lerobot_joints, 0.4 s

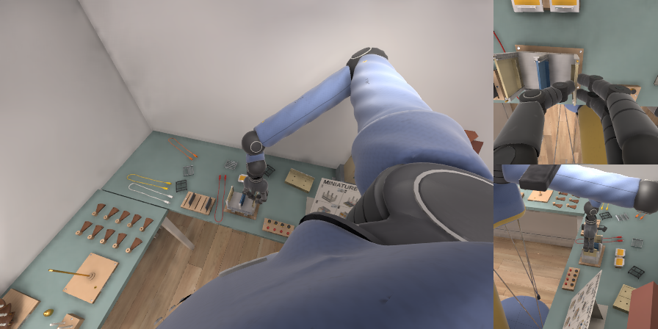R joints 84 51 -123 130 -63 -25 -61, 457 -280 126, -3 -1 -100, -71 -70 3, 0, tips 0 -11 176, 15 10 178, -15 10 178. Torso joints 930. Base. Camera 122 -45 938, 53 -29 -79, -49 -87 0
{"j1.pos": 84.3, "j2.pos": 51.3, "j3.pos": -123.4, "j4.pos": 129.5, "j5.pos": -62.8, "j6.pos": -24.7, "j7.pos": -61.2, "grip.pos": 0, "thumb_x.pos": 0.0, "thumb_y.pos": -11.4, "thumb_z.pos": 176.2, "index_x.pos": 15.2, "index_y.pos": 10.1, "index_z.pos": 178.0, "middle_x.pos": -15.2, "middle_y.pos": 10.2, "middle_z.pos": 177.6, "t1.pos": 930.4, "forward.pos": 0.0, "left.pos": 0.0, "turn_left.pos": 0.0}

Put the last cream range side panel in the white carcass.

{"j1.pos": 83.6, "j2.pos": 50.9, "j3.pos": -124.7, "j4.pos": 128.2, "j5.pos": -60.7, "j6.pos": -25.7, "j7.pos": -62.6, "grip.pos": 0, "thumb_x.pos": 0.0, "thumb_y.pos": -1.4, "thumb_z.pos": 171.8, "index_x.pos": 15.2, "index_y.pos": 1.9, "index_z.pos": 174.5, "middle_x.pos": -15.2, "middle_y.pos": 1.4, "middle_z.pos": 173.8, "t1.pos": 929.3, "forward.pos": 0.0, "left.pos": 0.0, "turn_left.pos": 0.0}
